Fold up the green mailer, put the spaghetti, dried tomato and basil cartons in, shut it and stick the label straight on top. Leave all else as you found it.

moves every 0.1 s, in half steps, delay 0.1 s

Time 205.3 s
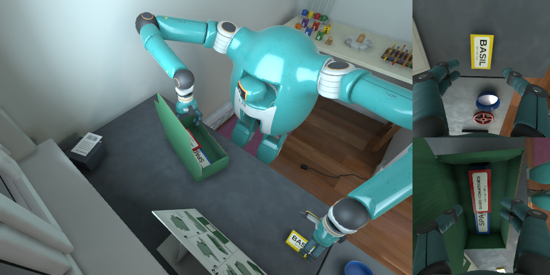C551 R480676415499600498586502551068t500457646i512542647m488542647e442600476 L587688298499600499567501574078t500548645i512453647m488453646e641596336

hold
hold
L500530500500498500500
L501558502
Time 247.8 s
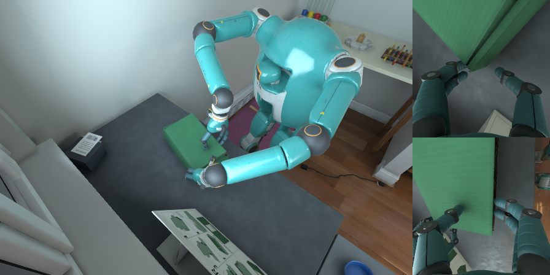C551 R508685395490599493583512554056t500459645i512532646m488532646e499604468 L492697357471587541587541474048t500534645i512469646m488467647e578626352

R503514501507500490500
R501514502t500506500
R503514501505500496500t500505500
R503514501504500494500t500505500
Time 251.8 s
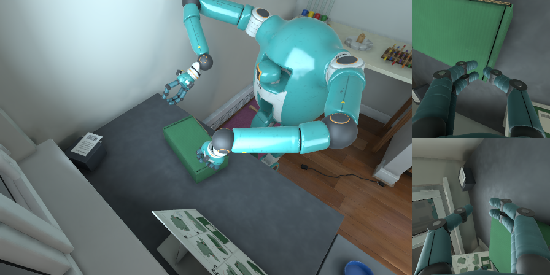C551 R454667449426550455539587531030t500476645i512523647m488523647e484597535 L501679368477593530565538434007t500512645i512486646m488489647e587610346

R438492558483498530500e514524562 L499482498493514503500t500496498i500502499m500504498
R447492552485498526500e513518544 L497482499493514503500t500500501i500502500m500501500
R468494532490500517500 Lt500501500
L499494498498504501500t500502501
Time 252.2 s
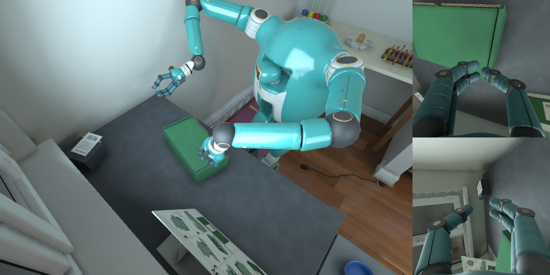C551 R441665461418528450520596520030t500476645i512523647m488523647e487603549 L502676368478594528557535426002t500509645i512489646m488491646e587608346

Lm500499500
hold
B500500501
B504501509
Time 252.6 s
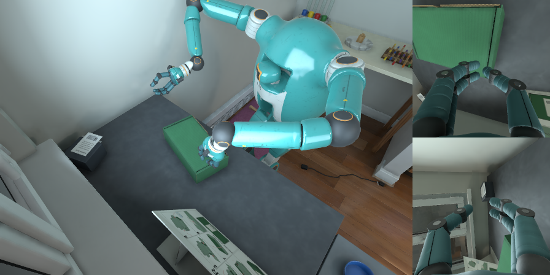C551 R440664463417524450517597518030t500476645i512523647m488523647e487603550 L502675368478594527555535424004t500511645i512490646m488490647e587608346

B511502523
B518504540
B525505554
B529507564
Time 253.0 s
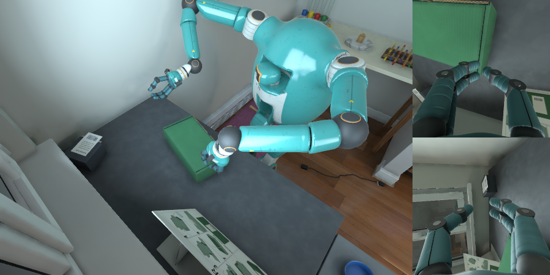C551 R438664450420524445516597519030t500476645i512523647m488523647e479603539 L506675359476594525560535428004t500511646i512490646m488490646e592608343

B531507568
B530507568
R500500500 B528507563
L501500502 B524506554
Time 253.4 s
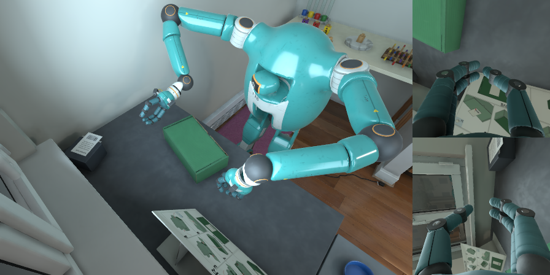C551 R437664408433524430512597522030t500476645i512523647m488523647e460603504 L521675333472594520573535441004t500511646i512490646m488490646e609608334

B519504541
B511502525
B504501510
hold
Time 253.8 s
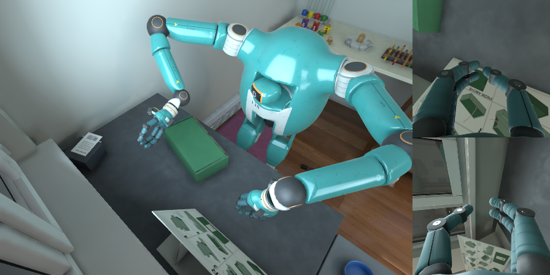C551 R441665381442524422509597524030t500476645i512523647m488523647e451603480 L534676317469594517580535451004t500511646i512490646m488490646e621608330

hold
hold
hold
hold
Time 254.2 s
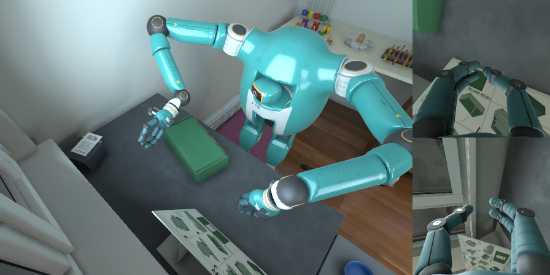C551 R441664381442524422509597524030t500476645i512523647m488523647e451603480 L534675318469594517580535451004t500511646i512490646m488490646e622608330

hold
R467514524
R433528545
R416534557
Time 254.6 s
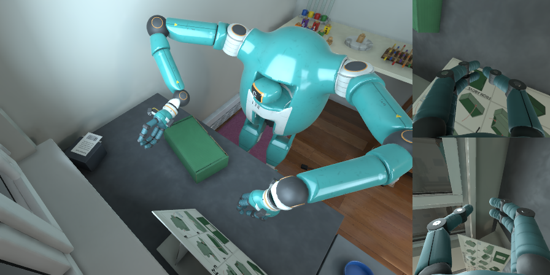C551 R439665383442524422509597524030t500476645i512523647m488523647e451604481 L534675317469594517580535451004t500511646i512490646m488490646e622608330

R418532556
R420532555e504504540
R420532555e505504535
R420532555e504508529
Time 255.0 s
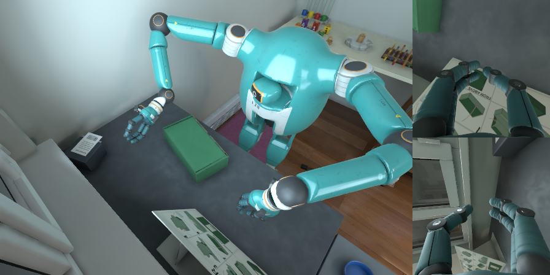C551 R421672395442524422508597524030t500476645i512523647m488523647e452605492 L534675317469594517580535451004t500511646i512490646m488490646e622608330

R418532556e503510523
R420534555e501512513
R419532554
R419532554
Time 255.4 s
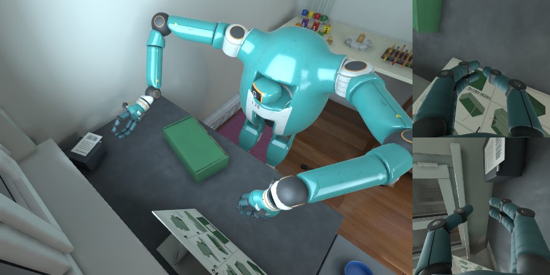C551 R403679407442524422508597524030t500476645i512523647m488523647e453608497 L534675317469594517580535451004t500511646i512490646m488490646e622608330

R421530553500498500500
R430528549
R442524541
R467514524
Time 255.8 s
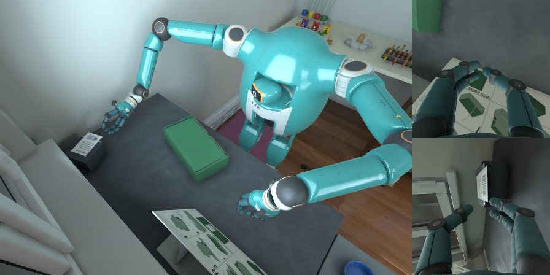C551 R387686419443524421508597524030t500476645i512523647m488523647e452613497 L534675317469594517580535451004t500511646i512490646m488490646e622608330

R488504508
hold
R500500500
R498502496t500504500i500495500m500496500
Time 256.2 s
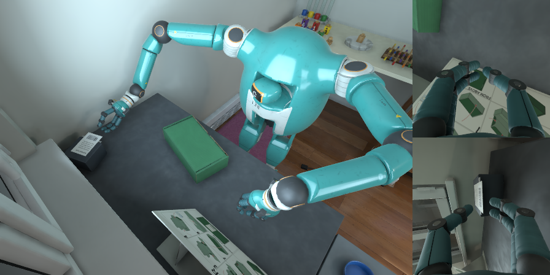C551 R382687422443524421508597524030t500476645i512523647m488523647e452616497 L534675317469594517580535451004t500511646i512490646m488490646e622608330

R489504481t500503499i500497499m500498499
R478506466t500510497i500491497m500492498
R477506464t500502500i500498500m500499500e495516463
R480506470t500507498i500494499m500494499
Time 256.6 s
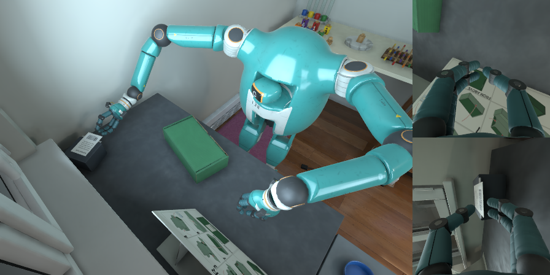C551 R379688417443524421508597524018t500482644i512517645m488518645e451618494 L534675317469594517580535451004t500511646i512490646m488490646e622608330

R482506475t500498502i500502501m500500501
R487508480t500503500i500498500m500497500
R492504488t500496502i500503501m500502501
R498502495i500502501
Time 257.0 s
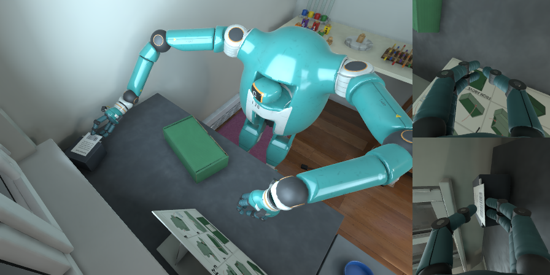C551 R376690412443524421508597524015t500484645i512516646m488516646e451621487 L534675317469594517580535451004t500511646i512490646m488490646e622608330

Rt500497501
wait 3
R499500503
hold
hold
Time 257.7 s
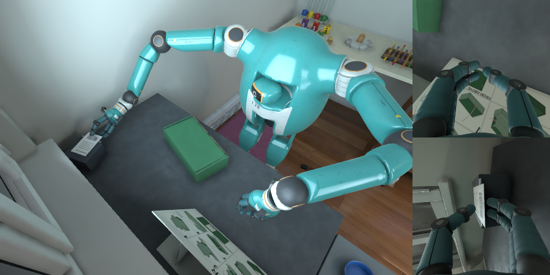C551 R376690412443524421508597524020t500481646i512518647m488518646e451621487 L534675317469594517580535451004t500511646i512490646m488490646e622608330

hold
Rt500505500i500495500m500496500
hold
Rt500505500i500494500m500495500
Rt500505500i500494500m500495500
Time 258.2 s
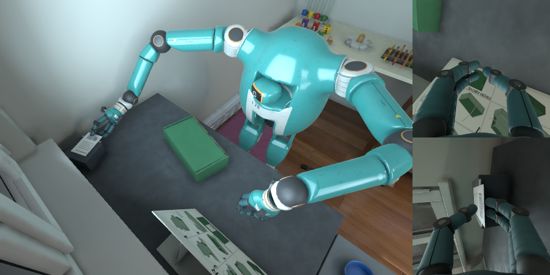C551 R376690412443524421508597524013t500485646i512514647m488515646e451621487 L534675317469594517580535451004t500511646i512490646m488490646e622608330

Rt500505500i500494500m500495500
Rt500505500i500494500m500495500
Rt500505500i500494500m500495500
Rt500505500m500495500
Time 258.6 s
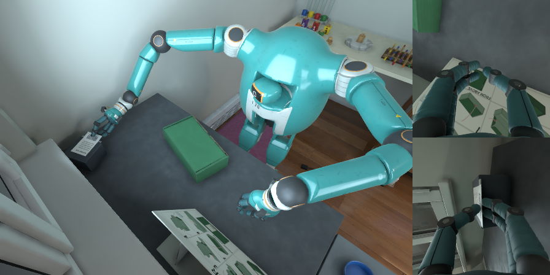C551 R376690412443524421508597524001t500491646i512508647m488510647e451621487 L534675317469594517580535451004t500511646i512490646m488490646e622608330

Rt500501500m500495500
Rt500504498i500496498m500499499
Rt500507496i500493496m500497498
Rt500511495i500491496m500496497
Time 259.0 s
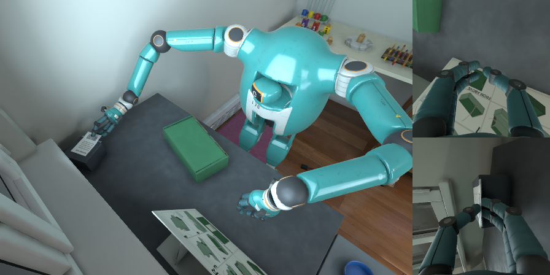C551 R376690412443524421508597524000t500491646i512507648m488506646e451621487 L534675317469594517580535451004t500511646i512490646m488490646e622608330

R500502500t500510495i500491496
R501498502i500490496m500495498
R501490502
R501476502
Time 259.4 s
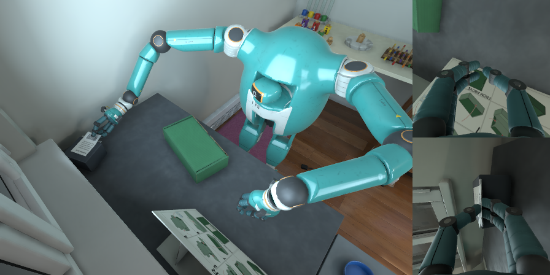C551 R376690412443524421508597524000t500493645i512506647m488506646e451621487 L534675317469594517580535451004t500511646i512490646m488490646e622608330

R500460500i500493497
R499448498
R500438500502500499500
R500444500
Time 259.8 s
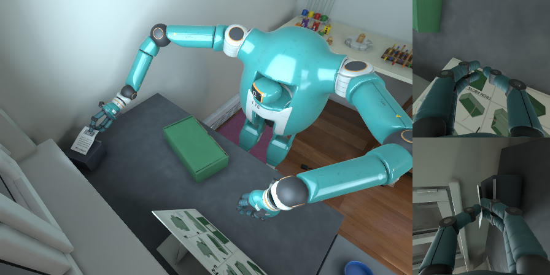C551 R376681412443524422508597524000t500493645i512505647m488506646e451616490 L534675317469594517580535451004t500511646i512490646m488490646e622608330

hold
R500496500
hold
hold
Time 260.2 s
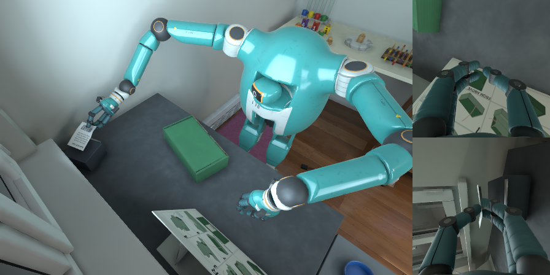C551 R376675412443525422509597525000t500493645i512505647m488506646e452611494 L534676317469594517580535452004t500511646i512490646m488490646e622608330

R540496482e502484505 L502496499
R581492462502500499500e505470511 L505494498
R600490454503500497500e504472509 L507492497
R600492454503498497500e503476503 L506492495
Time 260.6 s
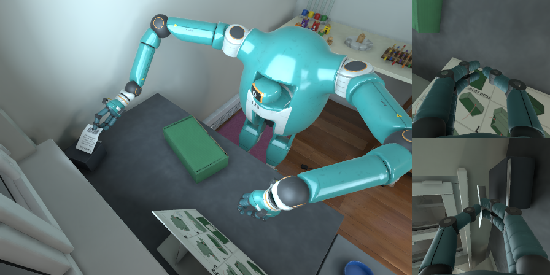C551 R387674407443526422509596525000t500493645i512505647m488506646e452608495 L535675317469594517580535452004t500511646i512490646m488490646e622608330

R596492455503498497500e501480493 L505492496
R595494453 L505492496
R597494452504500498500 L505494498
R597490452504500498500 L505490496
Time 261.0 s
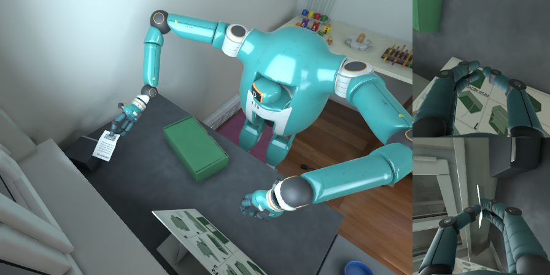C551 R408673397444528422511596527000t500493645i512505647m488506646e452604494 L536673316469594517580535452004t500511646i512490646m488490646e623607330

R596492455503498497500 L505492498
R596494455503498497500e498488455 L507494497
R598492454 L507494497
R597490452501500497500 L506494495
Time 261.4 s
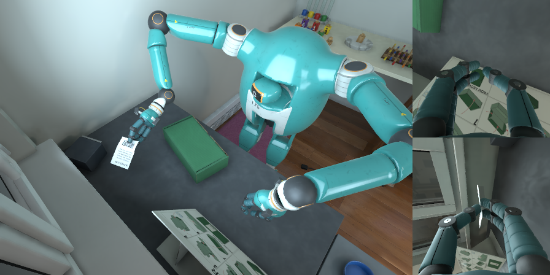C551 R429671387445531422513595529000t500493645i512505647m488506646e452602487 L537671316469594517580535451004t500511646i512490646m488490646e624606330

R596496455503500497500 L505496498
R597492452503498497500e504498426 L505492496
R597492452503498497500e509498417 L505492496
R598492454503500497500e513502416 L505494496
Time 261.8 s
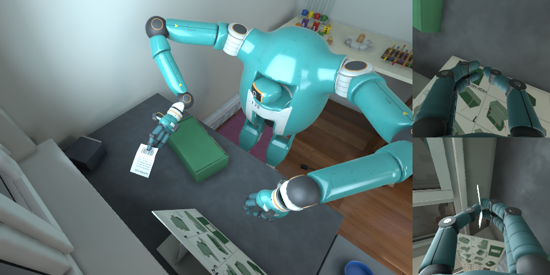C551 R450670377447534423515594531000t500493645i512505647m488506646e452601472 L539670315469594517580535451004t500511646i512490646m488490646e625605330

R598492454503500497500e518504413 L505494498
R595490453e525504408 L504494498
R597492452503498497500 L504496498
R598494454 L505496498
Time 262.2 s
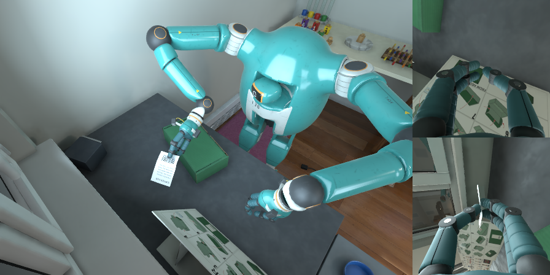C551 R471668367447537423517593533000t500493645i512505647m488506646e456602453 L540669314469594517580535451004t500511646i512490646m488490646e626605330

R598490454501500497500 L505492498
R598492454503500497500 L505494498
R597492452e558504415 L503494497
R595492453503498497500 L503494497500498500500
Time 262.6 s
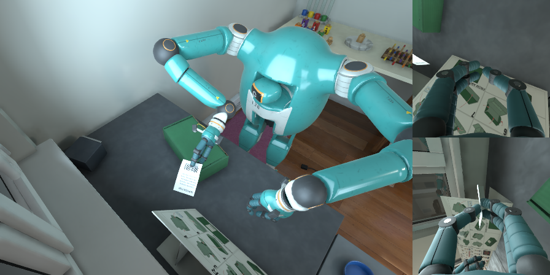C551 R492666356449540424519592535000t500493645i512505647m488506646e465605434 L541667314469594517580535451004t500511646i512490646m488490646e627604330

R596492455 L504494498
R594492456503500497500 L505494498
R587492459 L505494498
R572494466 L504496498
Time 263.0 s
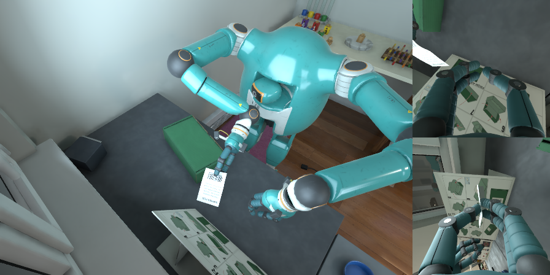C551 R512665347450542424521591536000t500493645i512505647m488506646e479606418 L542666313469594516581535452004t500511646i512490646m488490646e628604330

R544496481502498499500 L502498499
Rt500509496m500493497
hold
R498502501
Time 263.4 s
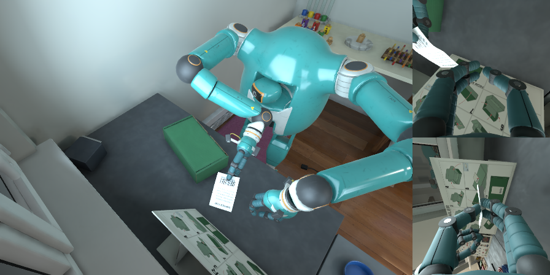C551 R520664343451543425522590537000t500493645i512505647m488506646e487607412 L542666313469594516581535452004t500511646i512490646m488490646e629604331

hold
L500500500
hold
R499500498
hold
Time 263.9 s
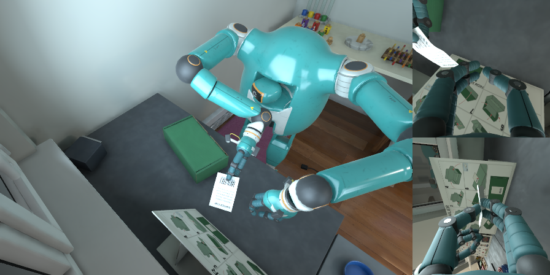C551 R520664343451543424521590537000t500493645i512505647m488506646e486607412 L542666313469594516581535452004t500511646i512490646m488490646e629604331

hold
hold
B499501497
B497502489
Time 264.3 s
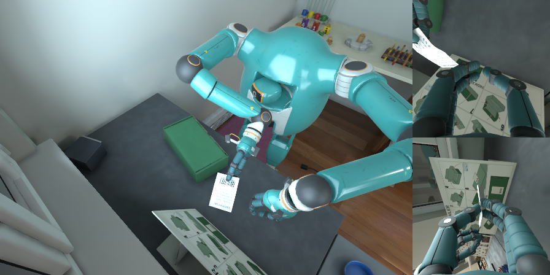C551 R520664343451543424522590537000t500493645i512505647m488506646e486607412 L542666313469594516581535452004t500511646i512490646m488490646e629604331

B495505477
B493508464
B491511453
B488513444
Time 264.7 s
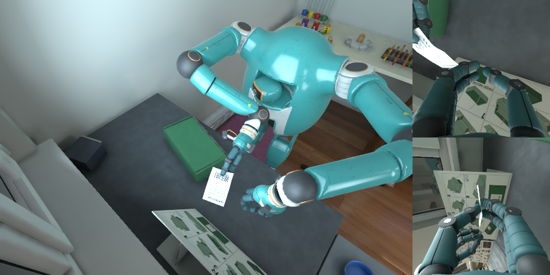C551 R514664349445543429525590536000t500493645i512505647m488506646e487607419 L534666317471594519576535446004t500511646i512490646m488490646e623604328

B487515436
B486516429
B485517424
B485517422
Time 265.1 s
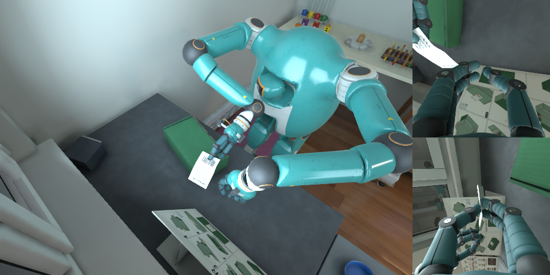C551 R504664366432543441531590530000t500493645i512505647m488506646e490607439 L517666331475594524564535432004t500511646i512490646m488490646e608604324

B485518423
B485518425
B485516428
B487515434
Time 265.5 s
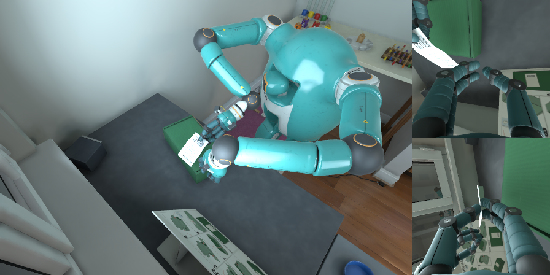C551 R496664387420543458537590522000t500493645i512505647m488506646e499607461 L501666350481594529547535419004t500511646i512490646m488490646e587604323

B489513442
B490511451
R499500498 B492508462
B495506474
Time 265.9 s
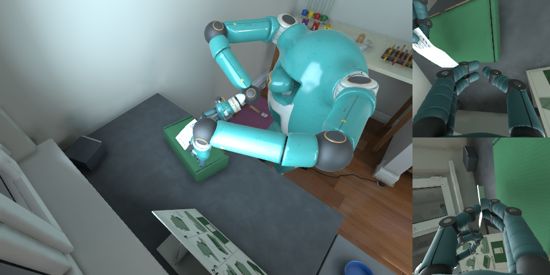C551 R493664403414543472540590516000t500493645i512505647m488506646e510607477 L492666366486594532533535412004t500511646i512490646m488490646e572604325

B497503486
hold
hold
hold
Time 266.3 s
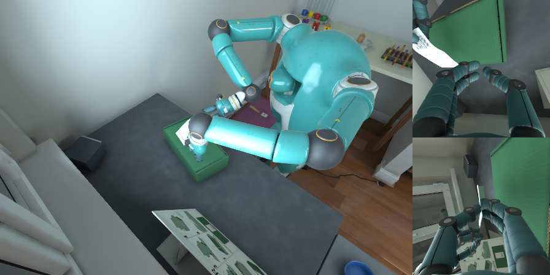C551 R493664407413543475541590514000t500493645i512505647m488506646e514607481 L490666370487594533530535411004t500511646i512490646m488490646e567604327

hold
R501512497 L498522516
R501524497500498500500 L497544532500498500500
R502530499 L496550539
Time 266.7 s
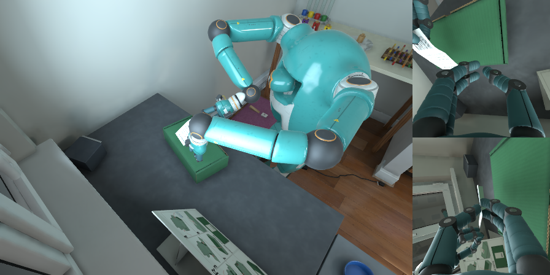C551 R493666406413543475541590514000t500493645i512505647m488506646e513608481 L490669372487594533530535411004t500511646i512490646m488490646e567604327

R502526499 L495538533500498500500
R502516499 L499524518
hold
hold
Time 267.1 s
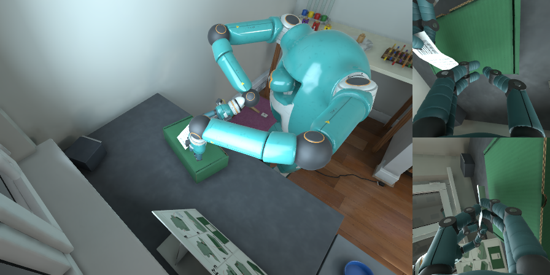C551 R494670406414543474541590515000t500493645i512505647m488506646e513612480 L489676377487594532531535411004t500511646i512490646m488490646e564608329

R500500500500498500500
hold
hold
R500512500
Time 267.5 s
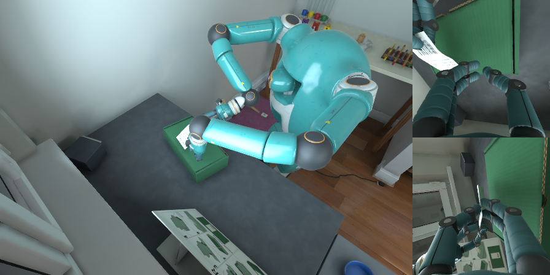C551 R494670406414543473540590515000t500493645i512505647m488506646e513611480 L490676377487594532531535412004t500511646i512490646m488490646e564608329

R500522500501500497500
R500526500502498495500
R500526500502498495500 L497500503
R501526502505498491500 L488500523
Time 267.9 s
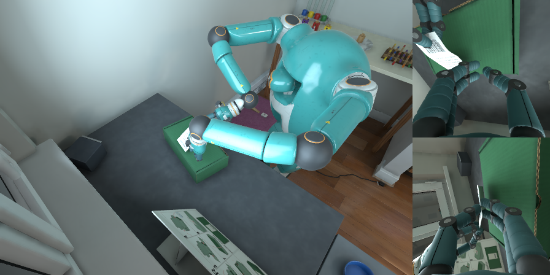C551 R494674406415545473542589516000t500493645i512505647m488506646e513613480 L490676377487594532531535412004t500511646i512490646m488490646e564608329

R503524503509498485500 L477502543
R504520505513500481500 L473504552e464500538
R505520506515500476500 L473506552
R506518504518500472500 L474506549
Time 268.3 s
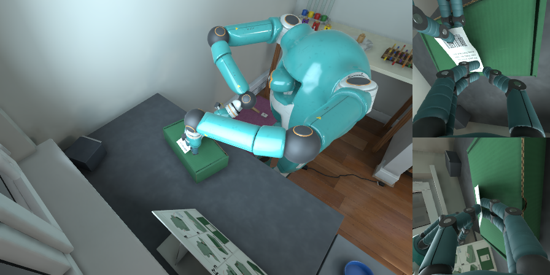C551 R494680407421557477552582523000t500493645i512505647m488506646e513614481 L485676386487594532531535411004t500511646i512490646m488490646e559609334

R506516504518500472500 L476508545
R504508500512500482500 L479512536
L484518527
R500500500 L488522518
